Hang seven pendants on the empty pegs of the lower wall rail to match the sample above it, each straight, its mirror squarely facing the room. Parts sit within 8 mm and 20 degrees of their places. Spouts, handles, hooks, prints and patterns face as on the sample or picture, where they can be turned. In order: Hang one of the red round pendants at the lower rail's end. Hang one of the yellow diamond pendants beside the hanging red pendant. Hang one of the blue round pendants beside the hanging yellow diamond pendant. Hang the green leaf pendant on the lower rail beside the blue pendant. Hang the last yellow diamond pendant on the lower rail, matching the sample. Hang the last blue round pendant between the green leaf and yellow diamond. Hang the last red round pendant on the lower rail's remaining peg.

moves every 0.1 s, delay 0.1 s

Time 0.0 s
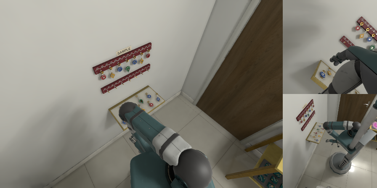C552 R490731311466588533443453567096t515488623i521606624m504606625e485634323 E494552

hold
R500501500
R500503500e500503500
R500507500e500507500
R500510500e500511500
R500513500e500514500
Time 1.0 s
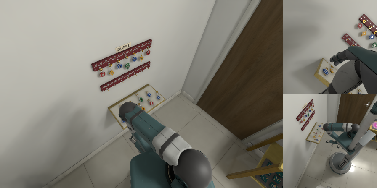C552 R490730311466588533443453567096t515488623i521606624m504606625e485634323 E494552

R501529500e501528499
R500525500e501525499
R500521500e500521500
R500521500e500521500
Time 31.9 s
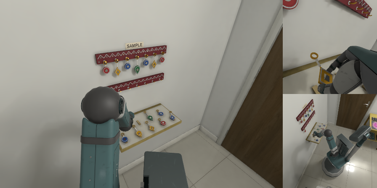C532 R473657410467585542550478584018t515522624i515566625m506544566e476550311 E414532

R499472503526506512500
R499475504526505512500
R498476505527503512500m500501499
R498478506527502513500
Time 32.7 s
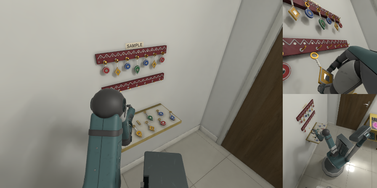C532 R471634416453521586570450551019t515522624i515566625m506544563e476557321 E414532

R495488514524495512500
R494491515521494510500
R494494514517495508500
R494498512512496505500
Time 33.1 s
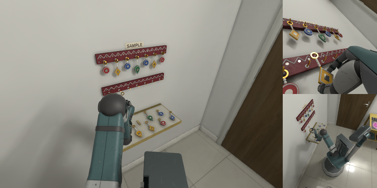C532 R469628421446486583575447540019t515522624i515566625m506544563e476569333 E414532

R496500508507497503500
R498500504
hold
R501500500500500500500
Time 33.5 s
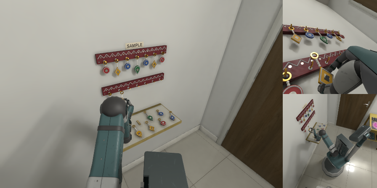C532 R467627424444477580576447538019t515522624i515566625m506544563e475575338 E414532

hold
R500500501
R498500503
R496501506500499500500
R494503510
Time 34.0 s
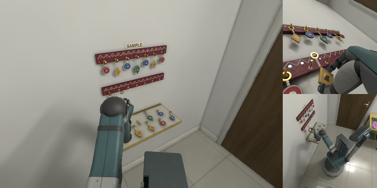C532 R467627425444477579576447538019t515522624i515566625m506544563e475576339 E414532

R493504512500498500500
R493504512
R493503512
R493504511500499500500
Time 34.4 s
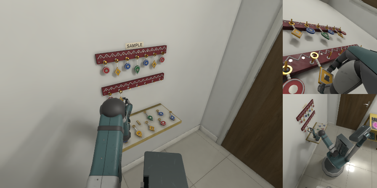C532 R464629429443476578575447539019t515522624i515566625m506544563e474578340 E414532

R495505509
R497505506500499500500
hold
hold
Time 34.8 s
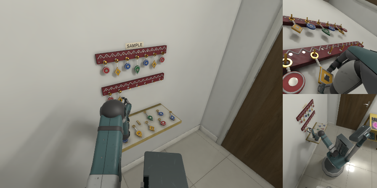C532 R462630433442476578575447540019t515522624i515567625m506544563e473581342 E414532

R500501500
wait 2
Rt501507499i501493499
Rt500499500i500499500
Rt500498500i500502500
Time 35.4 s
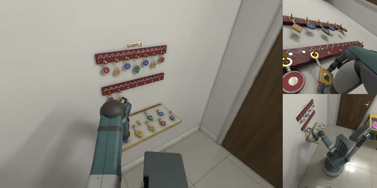C532 R462631433442476578575447540019t516522624i515568626m506544563e473582342 E414532

Rt500496500i500504500
Rt500490500i500512500m500499503
Rt499488500i500515500m500500506
Rt499493500i500511500m500499507
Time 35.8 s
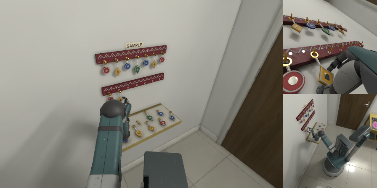C532 R462631433442476578575447540030t516515624i515576626m506544565e473582342 E414532

Rm500500506
Ri500501500m500500505
hold
R502500496499500500500m500500502
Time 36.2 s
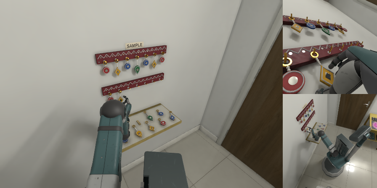C532 R462631433442476578575447540038t515510624i515584626m506544572e473582342 E414532

R505500490497501499500
R508499483494503497500m500500501
R509500478490505494500
R509501475486506492500
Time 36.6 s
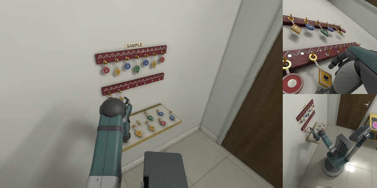C532 R464631428443483581575447541038t515510624i515584626m506544574e474578340 E414532

R508503473482506490500
R507504472479506488500
R507505472477505487500
R506506473476504486500
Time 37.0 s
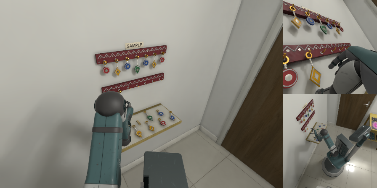C532 R468634417450513586570448549038t515510624i515584626m506544574e475564329 E414532

R504507474475502486500
R503508475475501486500
R503509476475499486500
R504511476475498487500
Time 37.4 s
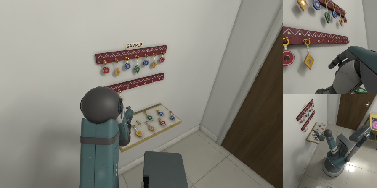C532 R471638406458550576562454564038t515510624i515584626m506544574e476550311 E414532

R503513477475497487500
R503515477475496487500
R503517477475494488500
R502520478475493489500
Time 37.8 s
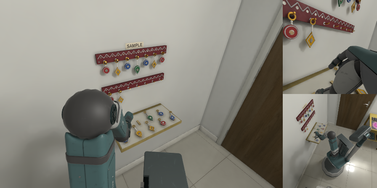C532 R472645396467579552551468580038t515510624i515584626m506544574e475543295 E414532

R502524478475492489500
R502527480477492491500
R501529483480492493500
R501528488485494495500
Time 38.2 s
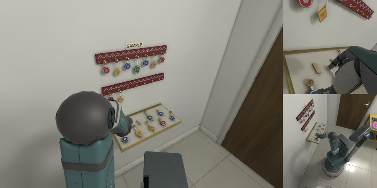C532 R473656386476595520538490592038t515510624i515584626m506544574e475542291 E414532

R500524494490496497500
R500516498495498498500
R500508499
hold
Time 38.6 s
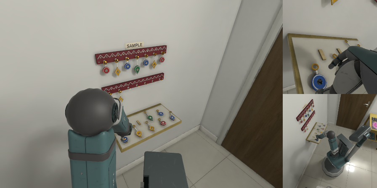C532 R474664383479598506533501594038t515510624i515584626m506544574e476544297 E414532

R500500500500500500500
R500500500
R500503500
R499509501500499500500
R498515502500499499500
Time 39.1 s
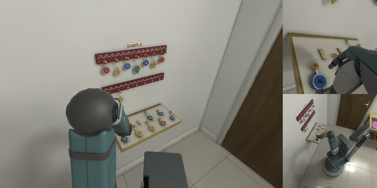C532 R474665383479598507533501595038t515510624i515584626m506544574e476544298 E414532

R497519502500498499500
R497518501
R498514501
R499508501501500500500
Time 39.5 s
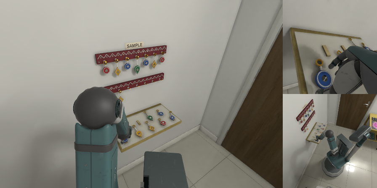C532 R473672383480598506531501595038t515510624i515584626m506544574e476547304 E414532

hold
hold
hold
Rt500505500i500496500
hold
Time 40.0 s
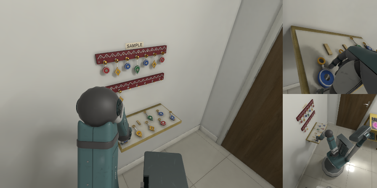C532 R472674384480598507530500595038t515510624i515584626m506544574e476548306 E414532

Ri500496500
Rt500504500i500495500
Rt500504500i500495500
Ri500494500
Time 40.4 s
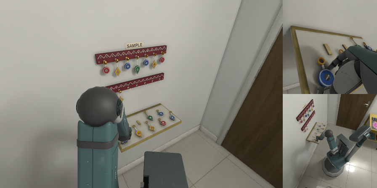C532 R472674384480598507531500595031t515515624i515579626m506544574e476548306 E414532

Rt500504500i500494500
Rt500504500i500494500
Rt500502500i500496499
Rt501507499i501492498m500500498
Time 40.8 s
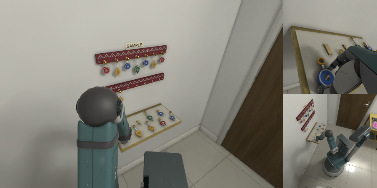C532 R472674384480598507531500595025t515518624i515573626m506544574e476548306 E414532

Rt501513498i501488497m500500497
Ri501488497m500500497
R500496500501500500500t501515497i501487497m500500497
R499487501503501501500m500500497
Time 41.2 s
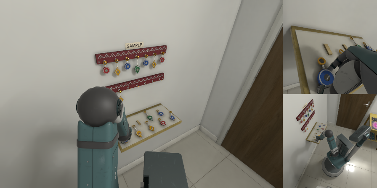C532 R472674384480598507531500595024t515518624i515572625m507544571e476548306 E414532

R498476503508502502500m500500497
R497466507513504503500t501513498m500500497
R495460514518505505500
R493458519523505507500m500500497
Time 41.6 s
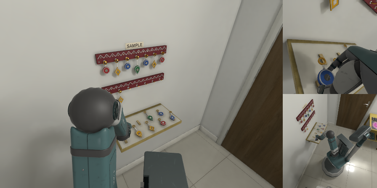C532 R472663386477595520534488593024t515519624i515572625m507544567e475545300 E414532

R492460523526505509500
R491463525527504510500t500514498m500500497
R491466527528503511500
R491468527528502511500
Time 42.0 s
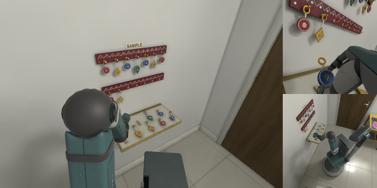C532 R467644399467575557545459579024t515519624i515572625m507544564e474544298 E414532

R491471527528501512500m500501499
R491474527527500512500
R492478524525499512500
R494481520522499511500
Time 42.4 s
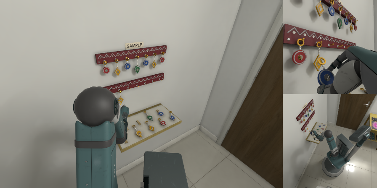C532 R464633409459547578552443563024t515519625i515572625m507545563e474548307 E414532

R496486514518499508500
R498491508513499505500
R499495504508499504500
hold
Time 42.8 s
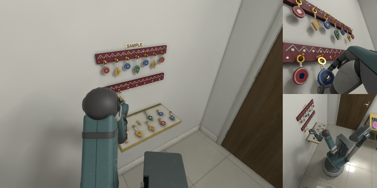C532 R462627414454525585558436550024t515519625i515572625m507545563e473554317 E414532

hold
R500500500
hold
B496500500
B484500500
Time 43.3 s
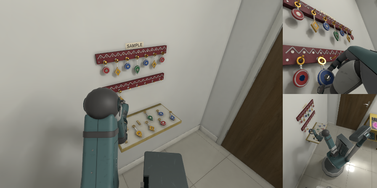C532 R462626414453522585559436549024t515519625i515572625m507545563e473555319 E414532

B467500502
B453499508
B446499512
B447498510
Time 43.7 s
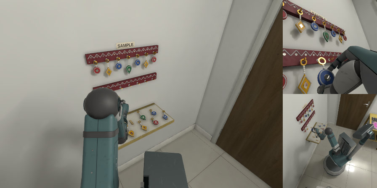C532 R462626414453522585559436549024t515519625i515572625m507545563e470555319 E414532

B455498509
B470498507
hold
hold
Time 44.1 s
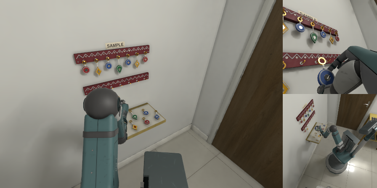C532 R462626414453522585559436549024t515519625i515572625m507545563e472555319 E414532

hold
hold
hold
hold
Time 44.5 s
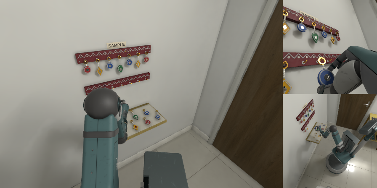C532 R462626414453522585559436549024t515519625i515572625m507545563e473555319 E414532

hold
hold
hold
hold
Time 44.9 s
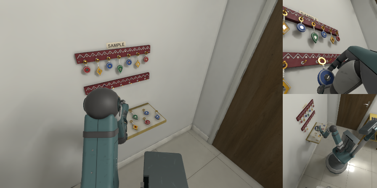C532 R462626414453523585559436549024t515519625i515572625m507545563e473555319 E414532

R499498504503499501500 B500500500
R497497510506499503500
R494496517509498504500
R492495522512497505500
R489493527515496506500
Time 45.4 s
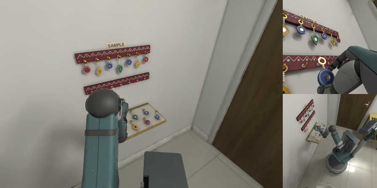C532 R461625418451515586560434546024t515519625i515572625m507545563e472558323 E414532

R488494531516495507500
R488495530514495507500
R489497526512496505500
R491498520508497504500
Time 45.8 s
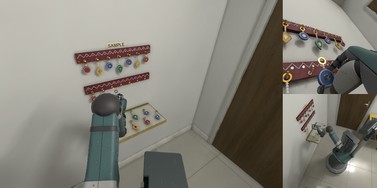C532 R456622430445493583564432536024t515519625i515572625m507545563e470570334 E414532

R493500514505498502500
R496499507503499501500
Rt499514497i502487498
hold
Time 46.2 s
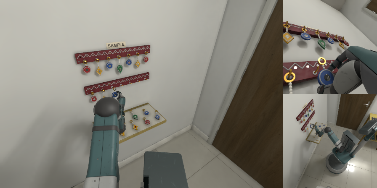C532 R452621436443483580565431532024t515519625i515572625m507545563e469577339 E414532

hold
R499501502
R497501505
R495502508500500499500t503513497
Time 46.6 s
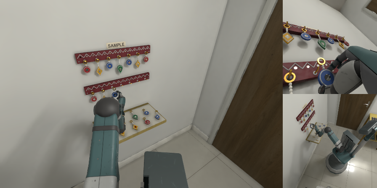C532 R452621436443483580565431532024t513520624i515573626m507545563e469577339 E414532

R494502510
R493503512
R493504513499499500500
R493505512
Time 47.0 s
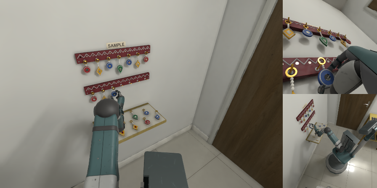C532 R450622440442484580564430532024t514519624i515572626m507545563e468580341 E414532

R494505510500499500500
R496505507
R498504504
hold
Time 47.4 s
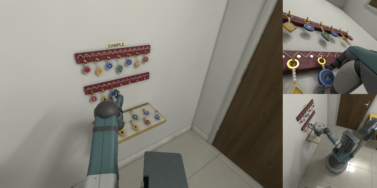C532 R447624444441484579564430533024t514519624i515572626m507545563e467583343 E414532

hold
hold
hold
hold
R499500500
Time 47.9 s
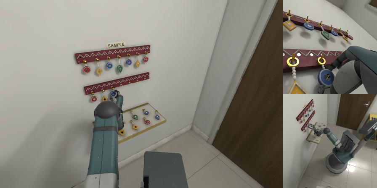C532 R447625445441484579564430533024t514520624i515573626m507545563e467584343 E414532

hold
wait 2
Rt501507499i501493499
Rt500501500i500499500
Rt500498500i500502500
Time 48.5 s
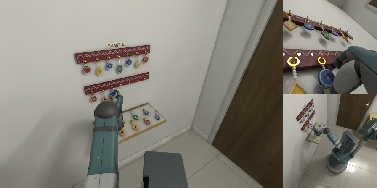C532 R447625445441484579564430533024t514519624i515573626m507545563e466584343 E414532

Rt500496500i500504500
Rt500491500i500510500m500499503
Rt501491500m500500506
Rt501495500m500500506
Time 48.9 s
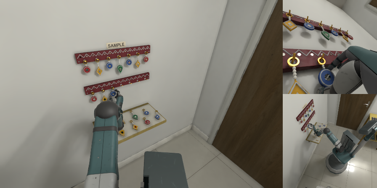C532 R447625445441484579564430533034t514513624i515580626m507544565e466584343 E414532

Rt501499500i500501499m500500506
R502500496499500500500m500499505
R506500490497501499500m500499504
R511501486493503498500
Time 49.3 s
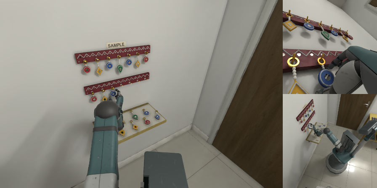C532 R447625444441485580564431534038t515510624i515583625m507544572e467583343 E414532

R515502484489504496500
R519504485484505494500m500500501
R522506487480506492500
R523508490476506491500
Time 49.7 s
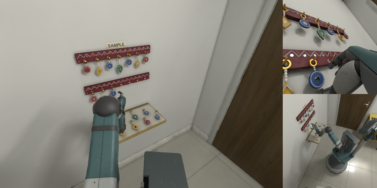C532 R454627438446503584562433542038t516510624i515583625m507543574e469574337 E414532

R523510492474506491500
R524512495473505491500
R524514498473505491500
R525515500473504492500
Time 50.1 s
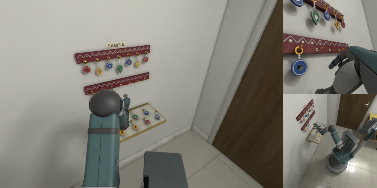C532 R464633435456539581558444559038t516510624i515583625m507543574e473561325 E414532

R526517502472503492500
R526519503472502492500
R527522505472501493500
R528527506472501494500
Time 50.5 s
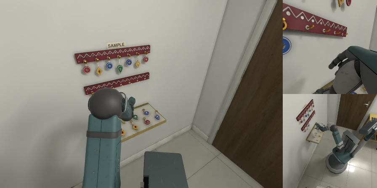C532 R474641436465571561555463575038t516510624i515583625m507543574e476555319 E414532

R528531507472500495500
R526534507474500496500
R523536506477499497500
R517533505483499498500
